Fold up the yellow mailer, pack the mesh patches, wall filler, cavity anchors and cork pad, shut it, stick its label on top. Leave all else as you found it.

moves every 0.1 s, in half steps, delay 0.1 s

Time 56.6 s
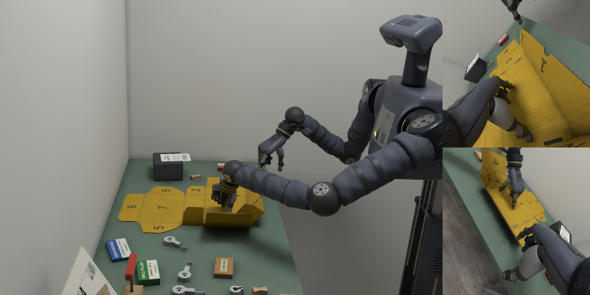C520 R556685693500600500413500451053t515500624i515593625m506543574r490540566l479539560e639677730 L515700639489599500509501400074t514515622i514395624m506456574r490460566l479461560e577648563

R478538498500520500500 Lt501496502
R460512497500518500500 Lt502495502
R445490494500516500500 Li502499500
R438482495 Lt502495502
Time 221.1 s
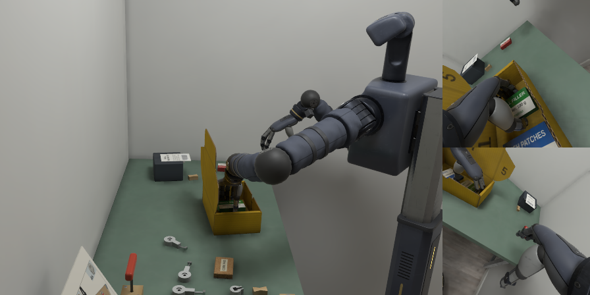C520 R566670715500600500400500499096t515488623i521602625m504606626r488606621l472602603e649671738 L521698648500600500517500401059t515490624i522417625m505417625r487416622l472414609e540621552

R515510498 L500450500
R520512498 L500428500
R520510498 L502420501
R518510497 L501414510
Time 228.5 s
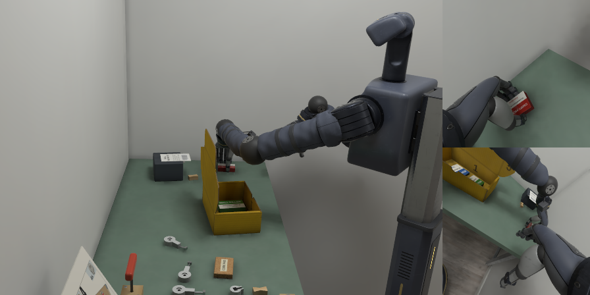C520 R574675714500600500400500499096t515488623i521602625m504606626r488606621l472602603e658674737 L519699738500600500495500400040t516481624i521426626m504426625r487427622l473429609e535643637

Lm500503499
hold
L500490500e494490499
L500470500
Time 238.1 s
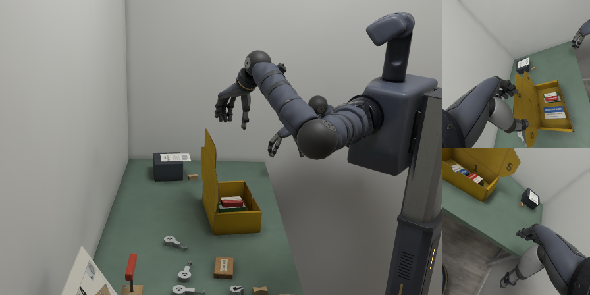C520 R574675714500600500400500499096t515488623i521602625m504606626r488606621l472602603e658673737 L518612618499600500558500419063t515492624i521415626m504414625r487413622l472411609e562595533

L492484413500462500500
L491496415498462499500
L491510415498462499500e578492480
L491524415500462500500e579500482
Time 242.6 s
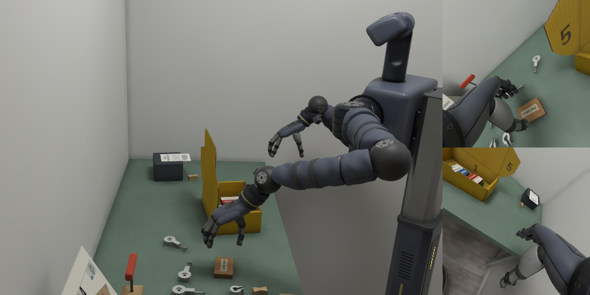C520 R574675714500600500400500499096t515488623i521602625m504606626r488606621l472602603e658674737 L512680559500600499600500496063t515492624i521415626m504414625r487413622l472411609e603602522

L500552500500502500500
L500556500
L502552501e493532500
L502542501e495530501
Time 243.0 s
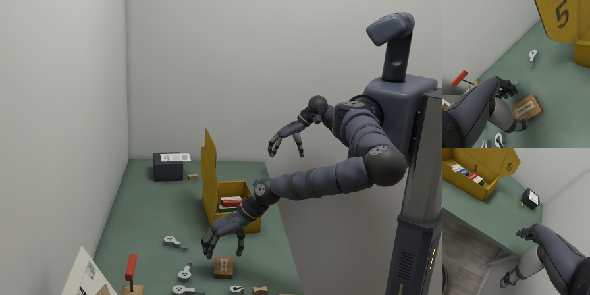C520 R574675714500600500400500499096t515488623i521602625m504606626r488606621l472602603e658674737 L512690559500600499600500495063t515492624i521415626m504414625r487413622l472411609e600607522

L500534500e497524501
L500528500
L499516502
hold
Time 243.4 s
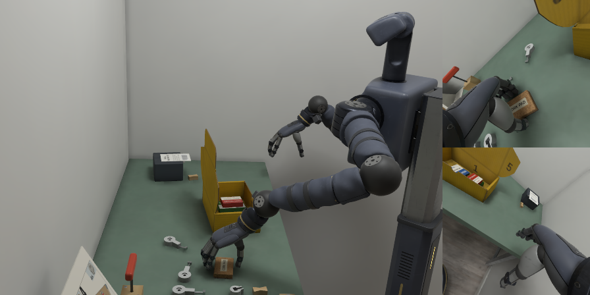C520 R574674714500600500400500499096t515488623i521602625m504606626r488606621l472602603e658673737 L512698559500600499600500495063t515492624i521415626m504414625r487413622l472411609e599613523

hold
hold
Lt500495500i500504500m500505500r500504500l500504500
hold
Lt500495500i500504500m500505500r500505500l500504500
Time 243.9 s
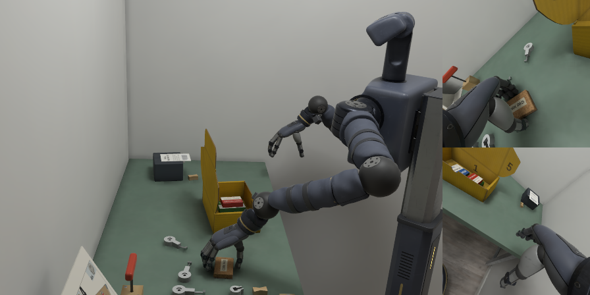C520 R574675714500600500400500499096t515488623i521602625m504606626r488606621l472602603e658673737 L512699559500600499600500495062t515492624i521415626m504415625r488414622l472413610e598613523

Lt500496500i500504500m500505500r500505500l500504500
Lt500496500i500505500m500505500r500505500l500504500
Lt500496500i500505500m500505500r500505499l500504500
Lt500501500i500505500m500499500r500505499l500503500
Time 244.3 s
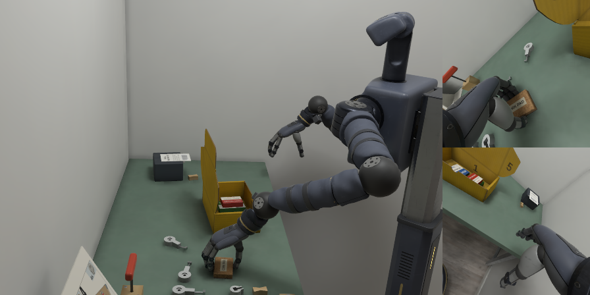C520 R574675714500600500400500499096t515488623i521602625m504606626r488606621l472602603e658673737 L512699559500600499600500495051t515487625i521421626m504421625r488421622l473419610e598613523

Lt500497500i500501500m500501500r500506500l500506500
Lt500492499i500503499r500501500
Lt500486498i500504499m500503499
Li500505499m500503499r500501500
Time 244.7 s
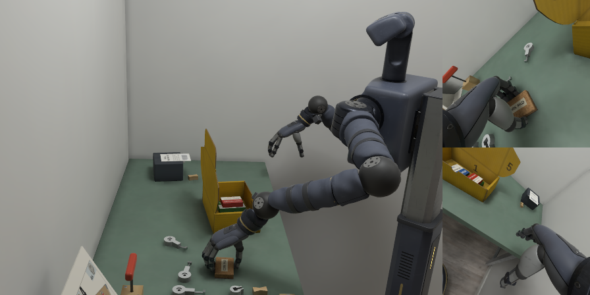C520 R574675714500600500400500499096t515488623i521602625m504606626r488606621l472602603e658673737 L512699559500600499600500495050t515487625i521423626m504423625r487424622l473425610e598613523

Lt500487498i500507499m500504499l500502500
Lt500488499m500505499r500502500
hold
hold
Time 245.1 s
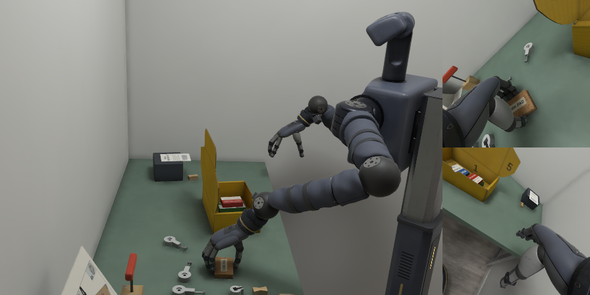C520 R574675714500600500400500499096t515488623i521602625m504606626r488606621l472602603e658673737 L512699559500600499600500495048t516485624i521423625m504423625r487423622l473427610e598613523

L501478498
L501452498
L502426501
Re500500500 L502410504500502500500e522450499
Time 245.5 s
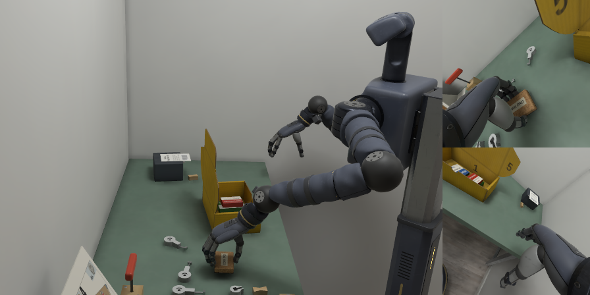C520 R574675714500600500400500499096t515488623i521602625m504606626r488606621l472602603e658673737 L512692559500600499600500495048t516486624i521423625m504423625r487423622l473427610e599610522

L506404509500508500500
L511408516500516500500
L517426529500526500500
L524446538500534500500e516454508
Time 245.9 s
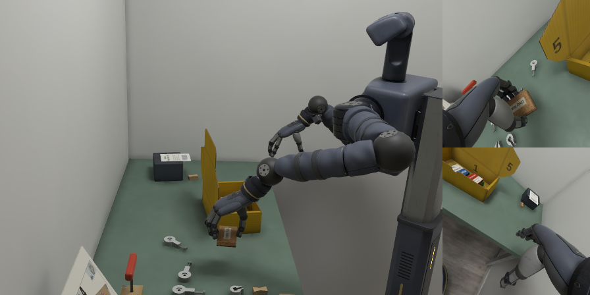C520 R574675714500600500400500499096t515488623i521602625m504606626r488606621l472602603e658673737 L514672562500600499599500487048t516486625i521423625m504423625r487423622l473427610e604597523

L526464542500536500500e512466507
L524474541502538501500e511472505
L524480541503538499500t499488498r501502499e504480505
L525482539501538498500
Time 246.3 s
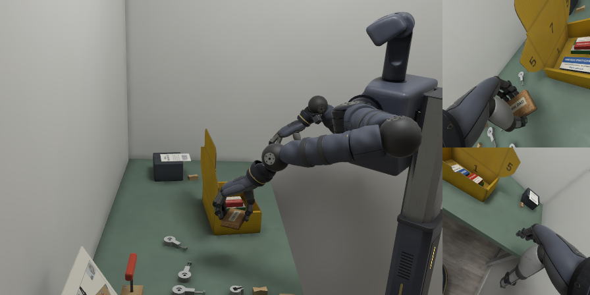C520 R574674714500600500400500499096t515488623i521602625m504606626r488606621l472602603e658673737 L519665571499600500592501460048t516486624i521423625m504423625r487423622l473427610e607589524

L526484542500538500500
L525482543500538500500
L524482545500538500500
L525486548500538500500
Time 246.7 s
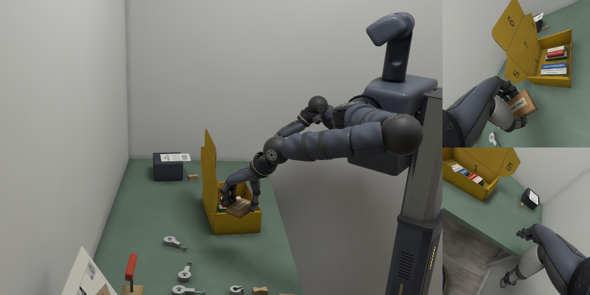C520 R574675714500600500400500499096t515488623i521602625m504606626r488606621l472602603e658674737 L525661580499600500577500437048t515486624i521423625m504423625r488423621l473427610e608588524

L522488549500538500500
L519490554501538498500
L515494560501538498500
L509500569500536500500
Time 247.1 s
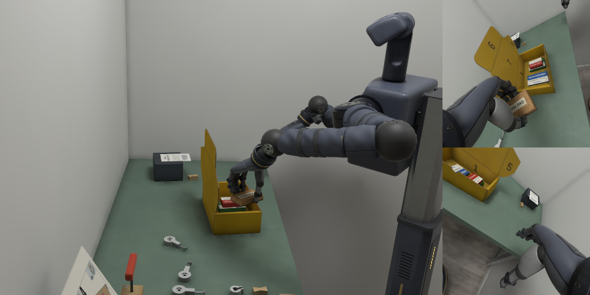C520 R574675714500600500400500499096t515488623i521602625m504606626r488606621l472602603e658674737 L529659591499600500556500417048t515486624i521423625m504423625r488423621l473427610e604591524

L502510581500536500500e416522503
L495520593500534500500
L484528598500530500500
L477536599501524498500
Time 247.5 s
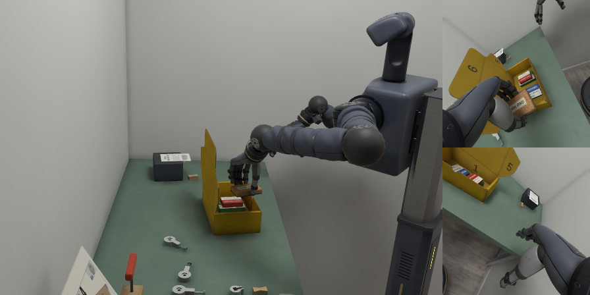C520 R574675714500600500400500499096t515488623i521602625m504606626r488606621l472602603e658674737 L530661609499600500533500406048t515486624i521423625m504423625r488423621l473427610e587595524

L475544595503520499500
L479550584502518501500
L490552550
L496546518501504503500
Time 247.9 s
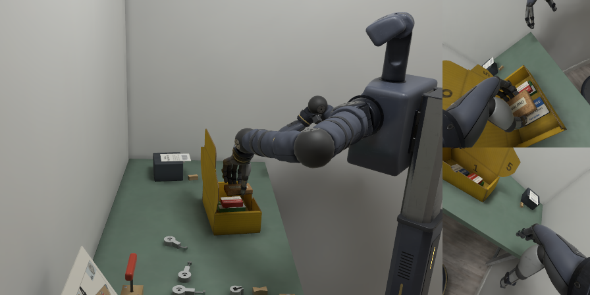C520 R574675714500600500400500499096t515488623i521602625m504606626r488606621l472602603e658674737 L525671628500600500518500402048t515486624i521423625m504423625r488423621l473427610e561601533

R503498499 L500528500
L501508498500500500500
L501500498
hold
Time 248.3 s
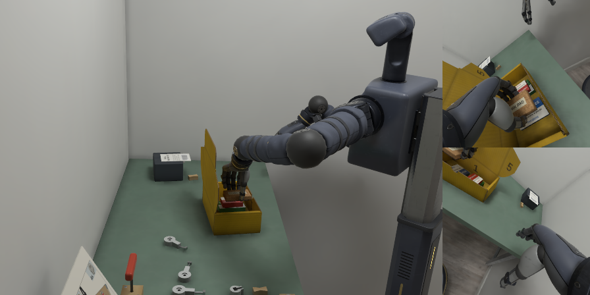C520 R574674714500600500400500499096t515488623i521602625m504606626r488606621l472602603e658674737 L525676628500600500518500402048t515486624i521423625m504423625r488423621l473427610e557602536

hold
Lr500501500
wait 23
Lt501487499r499501500
L500502500
L500518500
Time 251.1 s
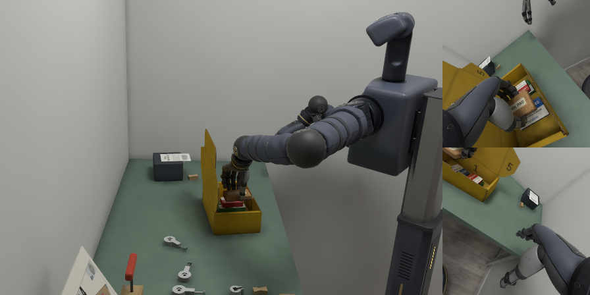C520 R574674714500600500400500499096t515488623i521602625m504606626r488606621l472602603e658674737 L525676628500600500518500402048t515486624i521423625m504423625r487423622l473427610e557602536

L500538500
L499552502
L499556502
L502552501
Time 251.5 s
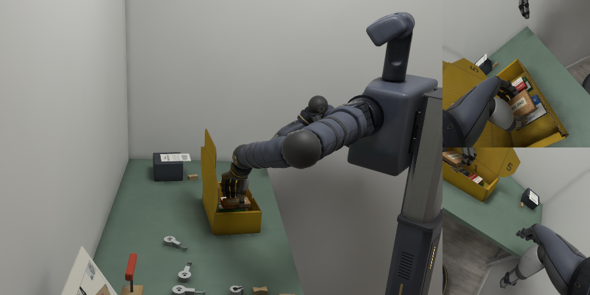C520 R574674714500600500400500499096t515488623i521602625m504606626r488606621l472602603e658674737 L525685628500600500518500402048t516485625i521423625m504423625r487423622l473427610e554603537

L503546499
L501536498
L500524500
L500512500
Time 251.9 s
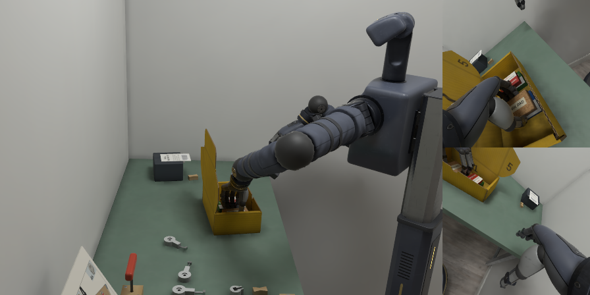C520 R574674714500600500400500499096t515488623i521602625m504606626r488606621l472602603e658674737 L525694628500600500518500402048t516486625i521423625m504423625r487423622l473427610e551605540

hold
L500500500
Lt499488498r501502500
Lt499491499i500505500m500503500r500501500
Lt500497500i500502500m500501500
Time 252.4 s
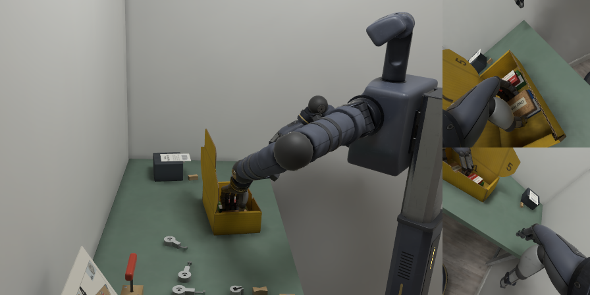C520 R574674714500600500400500499096t515488623i521602625m504606626r488606621l472602603e658674737 L525695628500600500518500402048t515486624i521423625m504423625r487423622l473427610e550606540

Lt500501500i500499500m500499500r500499500l500499500
Lt500502500i500498500m500498500r500497500l500497500
Lt500503500i500496500m500496500r500496500l500496500
hold
Lr500498500l500498500
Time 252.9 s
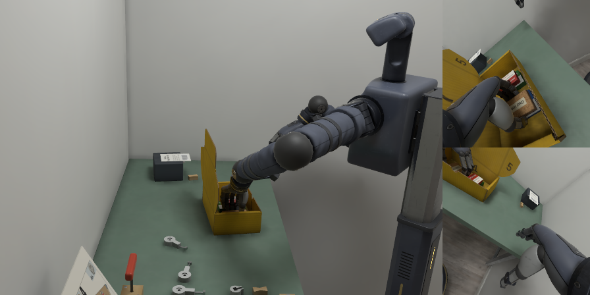C520 R574674714500600500400500499096t515488623i521602625m504606626r488606621l472602603e658674737 L525695628500600500518500402054t515489625i521420625m504420625r487420622l473424610e550606540

hold
Lr500499500l500494500
Lt500499500l500494500
Ll500494500
hold
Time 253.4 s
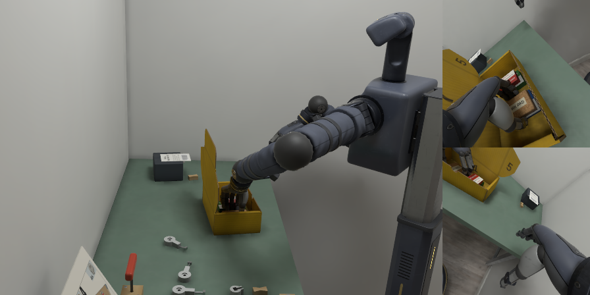C520 R574674714500600500400500499096t515488623i521602625m504606626r488606621l472602603e658674737 L525695628500600500518500402056t515490625i521419625m504419625r487418622l473418610e550606540

hold
L500478500
L500454500
L502434501
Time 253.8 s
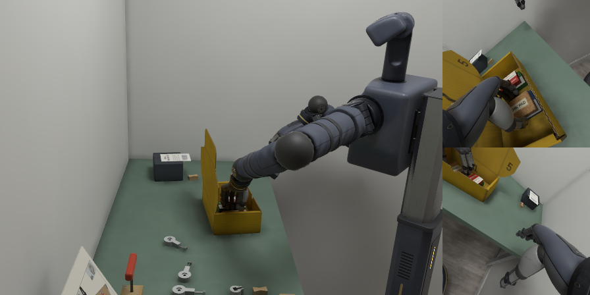C520 R574675714500600500400500499096t515488623i521602625m504606626r488606621l472602603e658674737 L524692628500600500518500402055t515489625i521419625m504419625r487418622l472416610e551605540

L502424501
L500418500
L500422500e526498481
L500436500e522500487
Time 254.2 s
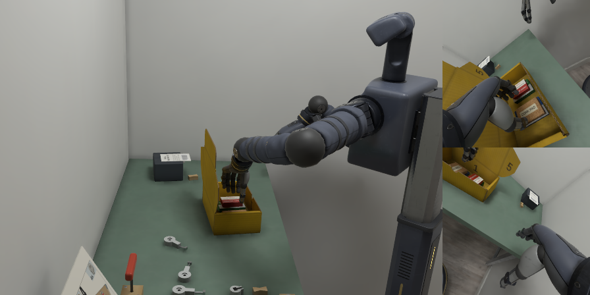C520 R574674714500600500400500499096t515488623i521602625m504606626r488606621l472602603e658674737 L525676628499600500518500402055t515489625i521419625m504419625r487418622l472416610e556602536

L500454500
L501478498
L499490502
hold
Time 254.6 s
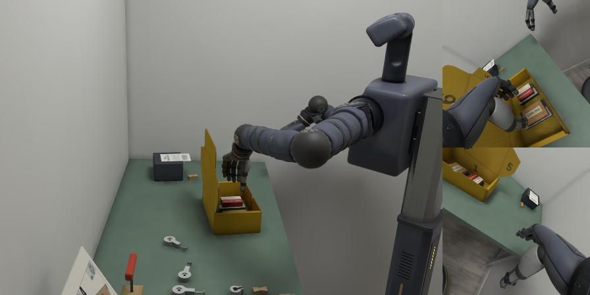C520 R574674714500600500400500499096t515488623i521602625m504606626r488606621l472602603e658674737 L525668628500600500518500402055t515489625i521419625m504419625r487418622l472416610e559601534

hold
hold
B493500500
B480500500
B466500499
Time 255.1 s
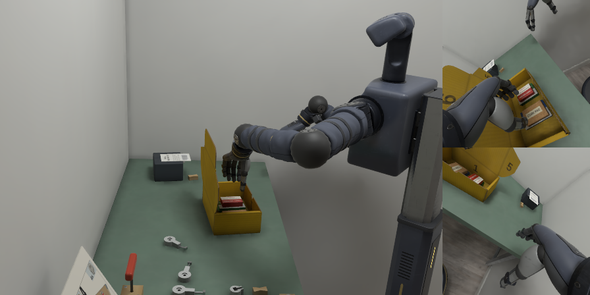C520 R574675714500600500400500499096t515488623i521602625m504606626r488606621l472602603e658674737 L525668628500600500518500402055t515489625i521419625m504419625r487418622l472416610e560602534

B454500498
B445500498
B440500498
B441500498
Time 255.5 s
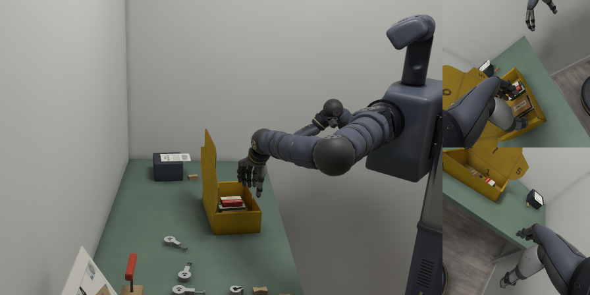C520 R589674702500600500400500499096t515488623i521602625m504606626r488606621l472602603e673674725 L539667617500600500518500402055t515489625i521419625m504419625r487418622l472416610e574602522

B446500498
B455500499
B466500499
B481500499
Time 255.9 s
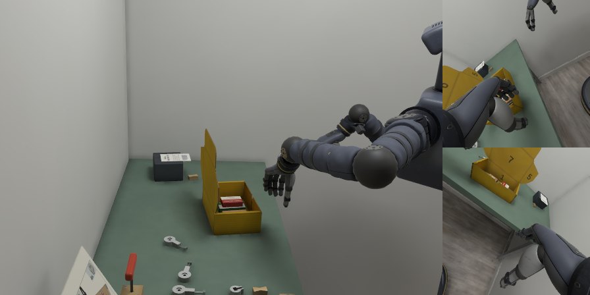C520 R608674688500600500400500500096t515488623i521602625m504606626r488606621l472602603e691674710 L558667602500600500517500402055t515489625i521419625m504419625r487418622l472416610e591602508

B495500502
B503500510
B508500523
R498500499 L499500497 B511500537
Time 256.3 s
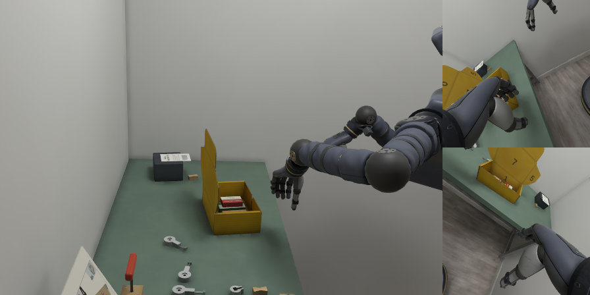C520 R610674685500600500400500499096t515488623i521602625m504606626r488606621l472602603e694674707 L561667599500600500518500402055t515489625i521419625m504419625r487418622l472416610e595601504

R500498496 B514501549
B517501558
B520501565
R497502501 L499502502 B521502570
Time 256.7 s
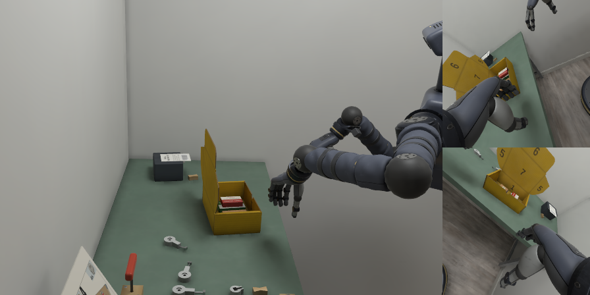C520 R596674677500600500401500485096t515488623i521602625m504606626r488606621l472602603e676674711 L559667585500600500531500405055t515489625i521419625m504419625r487418622l472416610e606601496

B522502576
L502500497 B523502577
B524502576
B523502575
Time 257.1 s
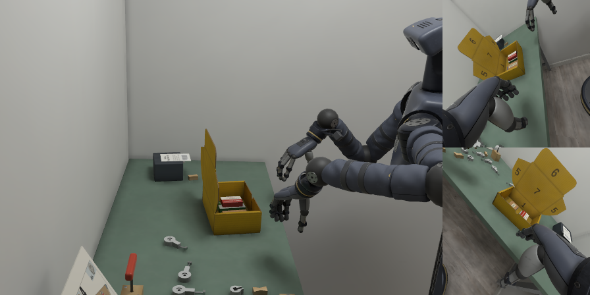C520 R575675660500600500407500464096t515488623i521602625m504606626r488606621l472602603e645674711 L559667562500600500551500414055t515489625i521419625m504419625r487418622l472416610e625601486

B522502570
B519501564
B517501555
B514501547
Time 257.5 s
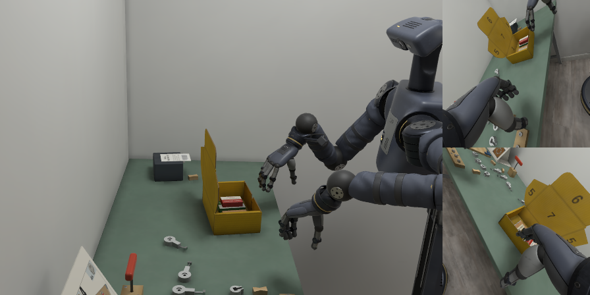C520 R559675642500600500415500447096t515488623i521602625m504606626r488606621l472602603e616674705 L563668543500600500567500426055t515489625i521419625m504419625r487418622l472416610e644601481

B511501536
L499500502 B507501524
L498498503 B503501511
R502498504 L500498504
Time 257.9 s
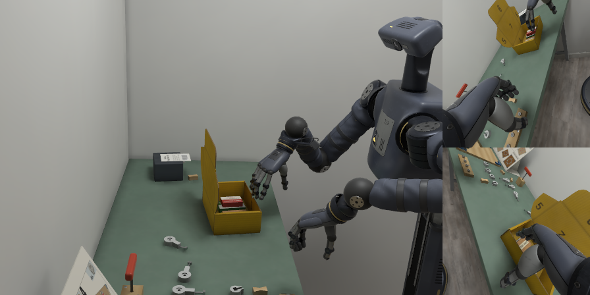C520 R551675628500600500423500436096t515488623i521602625m504606626r488606621l472602603e602674699 L568668531500600500576500435055t515489625i521419625m504419625r487418622l472416610e654601480

hold
R501500503
hold
hold
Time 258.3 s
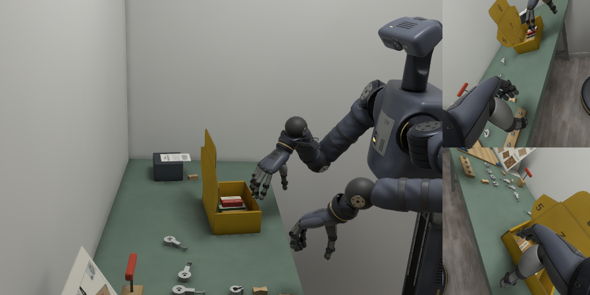C520 R551674628500600500423500436096t515488623i521602625m504606626r488606621l472602603e602674699 L568667531500600500576500436055t515489625i521419625m504419625r487418622l472416610e654601480

hold
hold
B500500500
hold
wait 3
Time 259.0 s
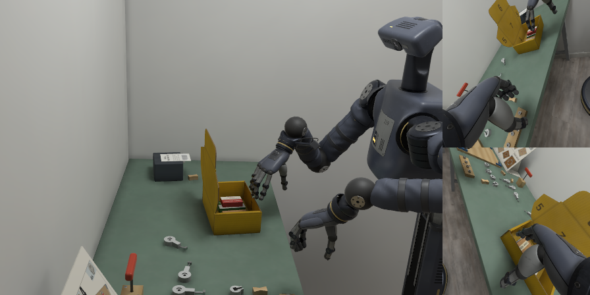C520 R551675628500600500423500436096t515488623i521602625m504606626r488606621l472602603e602674699 L568667531500600500576500436055t515489625i521419625m504419625r487418622l472416610e655601480

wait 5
R491498515496502500500t500505502i500501500r500496500l500500501 L487502520503492499500t500506500i500493500m500493500r501493500l500494499
R481498535489504498500t500509503i500499501m500499500 L476504544507484497500t500514500i500485500m500485500r501485500l500487496
R468500556484504495500t500503501i500499500m500497500 L461506568512478496500t500519500i500483501m500481500r500483500l500484494
R460498569480506495500t500504501i500499500m500499500 L453506581512472496500
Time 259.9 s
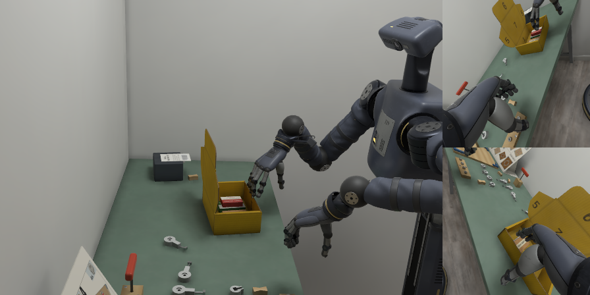C520 R549674633501600495422498437095t515494625i521602625m504606626r488603621l473601604e603674702 L565668537501600503581501442075t515498625i521408626m504408626r488408622l472407607e650603479

R456498576480506495500t500508501i500498500m500498500 L448506588514470497500i500494499r500493500
R458498577480508495500t500514503i500497501m500497501 L448506588515468495500
R458496577478508494500t500510502i500499500m500497500 L451508587515468495500
R456496576477508495500t500491498i501507498m500499500 L450508586515468495500
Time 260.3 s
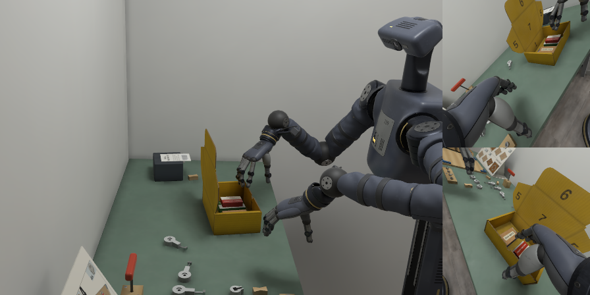C520 R540674648505598480419492442081t515503627i520595627m504603626r488602621l473600604e609672712 L554670556503599514592503461095t515509624i521399625m504398626r488398622l472398604e631610480

R455498578477508495500t500487497m500500499 L448508588516468496500i500499500
R455500578478506494500e508494514 L450506589516468496500e399538542
R456500576478506494500 L451506587515468495500e400534552
R457498574477508495500 L450508586515468495500
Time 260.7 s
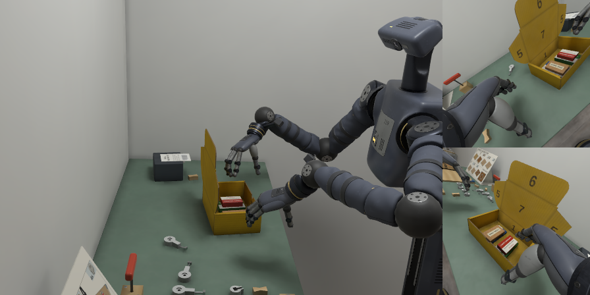C520 R530673664508593463416486448093t515492624i521599626m504602625r488602621l473600604e612670717 L543671575502597526599502483096t515509624i521398625m504398625r488398622l472398604e609619487

R458498577479508496500i500503499 L451510587515468495500
R458498577480508495500 L451508587515468495500
R458498573480506495500 L452506586514470497500
R462498566482506496500 L455508581514472497500
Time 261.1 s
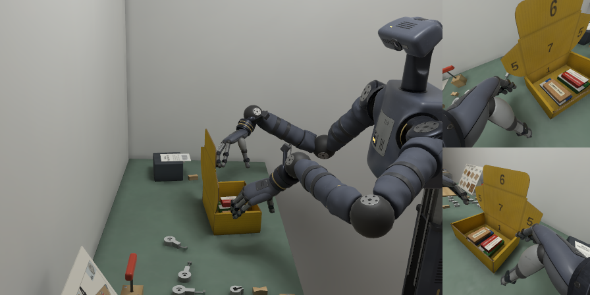C520 R521672680508585448412481455094t515492624i521599626m504602625r488602621l473600604e611668719 L532673594499593536600499507096t515509624i521398625m504398625r488398622l472398604e590627501

R471498551486506496500 L465506565511476497500
R482500533490504496500 L476504544508484498500e469514547
R492500516 L489502522503492499500e484502523
R498498503 L497500505
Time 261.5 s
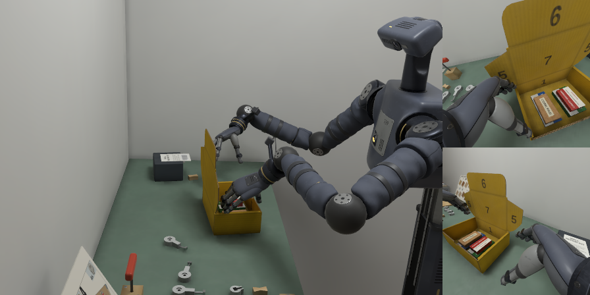C520 R516672690509579439411479460094t515492624i521599626m504602625r488602621l473600604e606665720 L525674607495591542598495521096t515509624i521398625m504398625r488398622l472398604e580634515

hold
hold
R480502495 L500512500
R457504490 L500526500
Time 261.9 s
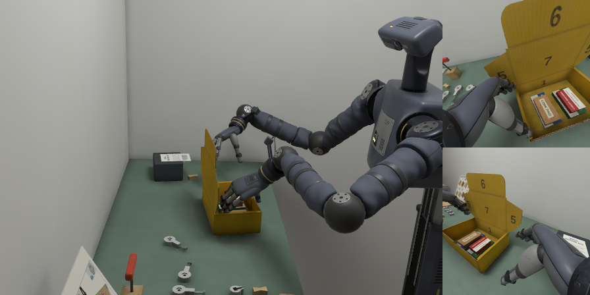C520 R515672690509579440411479460094t515492624i521599626m504602625r488602621l473600604e606664720 L525674607495591542597496522096t515509624i521398625m504398625r488398622l472398604e579634516

R436504486 L500536500
R429504482 L498534499
R448504466 L500528500
R476504455 L502524501
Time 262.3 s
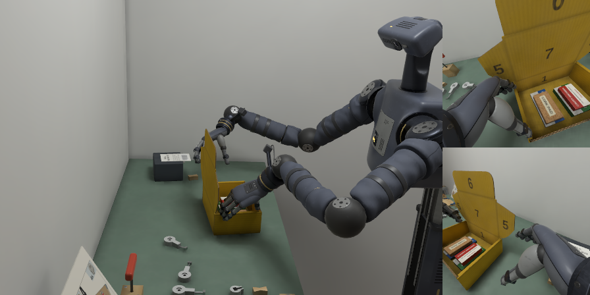C520 R502673686509579439411480460094t515492624i521599626m504602625r488602621l473600604e595660716 L525681607495591542597496522096t515509624i521398625m504398625r488398622l472398604e580637516

R499504455 L503526499
R510504461 L500532500
R528508477499506502500i500504499 Lt499500500
R546508490498512503500 Li499501501
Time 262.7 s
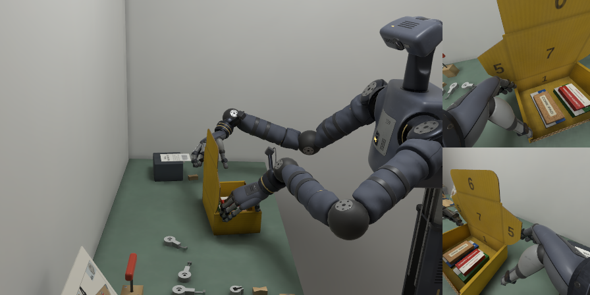C520 R503673677508579440411479461094t515492624i521599626m504602625r488602621l473600604e594661712 L525682607492590542598498522096t516509624i522397625m504398625r488398622l472398604e581638516

R557508488497516505500i501504499 L501530503
R558506474498518508500 Lt497498500i498501500
R550506456498518508500
R538506441498518508500i502498500
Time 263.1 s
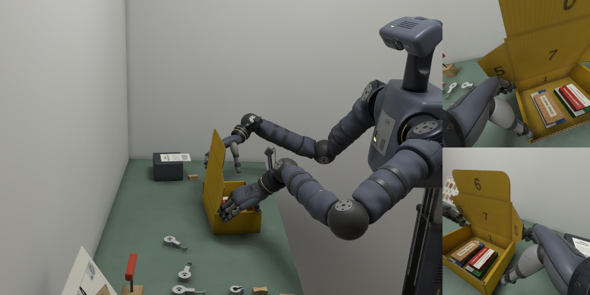C520 R514674674496579438407474473096t515492624i519605624m504602625r488602621l473600604e609671713 L525682607492590542598498522096t516511623i522399626m504398625r488398622l472398604e581638516

R520506433498516508500e540538457 L503530502t497496501i497500500
R501506430498516508500i503496501
R482506433498516508500 Lt497495502i497500500
R467506440499514506500i503497501
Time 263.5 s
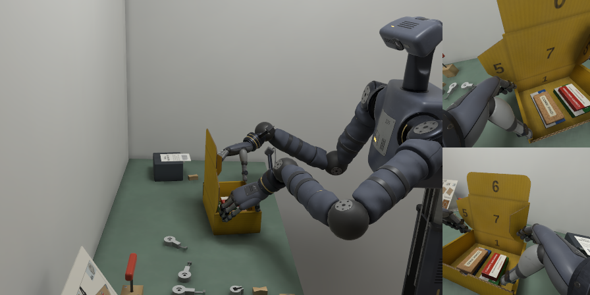C520 R518675660483577438406468487095t515492624i520603625m504602625r488602621l473600604e619679706 L525682607493590543598498522096t516510624i522397625m504398625r488398622l472398604e581638516

R460504459i503499501 L502530501499498495500t497495501
R464504478500502500500
R493504503500498500500 Li497502500
R525504525501494498500i500501500
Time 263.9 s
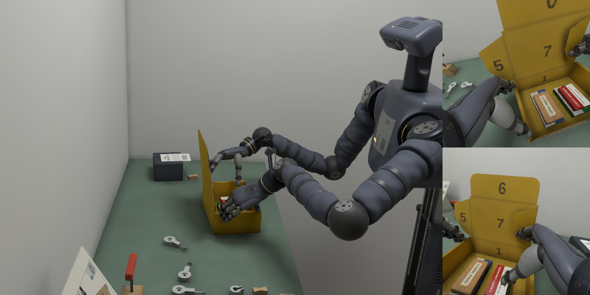C520 R512675653478576439406466492094t515492624i523600626m504601625r488602621l473600604e616681698 L525682607493590543597498522096t516509624i522397625m504398625r488398622l472398604e581639516

R530502551501488494500i499502499 Li497503500
R517500569501482491500 Lt496495501
R495500577502478489500i499502499
R480498572504480490500i499504499 Lt496494501i496502500
